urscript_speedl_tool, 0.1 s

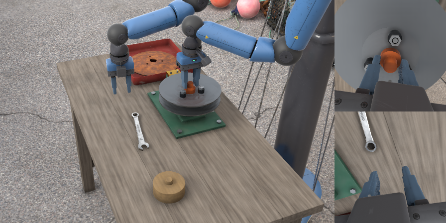R -166 885 1370, 0 100 0, -98 0 -21, 42. L 88 844 1350, 0 100 0, 93 0 37, 35. Base. Camera 994, 0 58 81, 100 -1 0

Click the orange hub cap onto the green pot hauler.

speedl(in_tool([0.000, 0.000, 0.000, 0.00, 0.00, 0.00]), a=5) # right
rq_move(141) # right
speedl(in_tool([-0.001, -0.002, -0.080, 0.00, 0.00, 0.00]), a=5) # left
rq_move(160) # left
set_base([0.000, 0.000, 0.00])
